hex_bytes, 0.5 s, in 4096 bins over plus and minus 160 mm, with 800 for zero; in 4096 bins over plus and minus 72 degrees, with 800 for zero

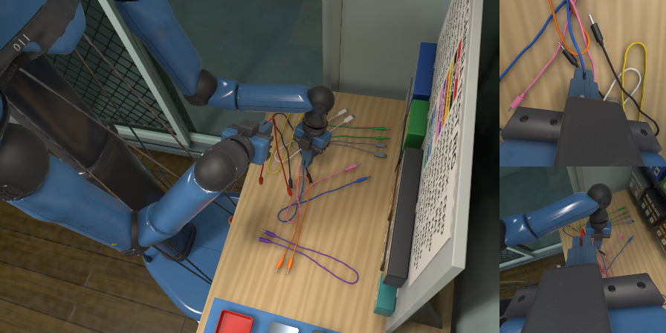R -89 772 511, 34 58 74, 91 0 -42, 3. L -6 1104 601, -21 94 -27, -80 0 59, 3. Base. Camera 1156, -14 87 47, 99 16 0

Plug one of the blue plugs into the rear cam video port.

7115A18DB8397627DEFFF7296508F282D805792FFF800800800
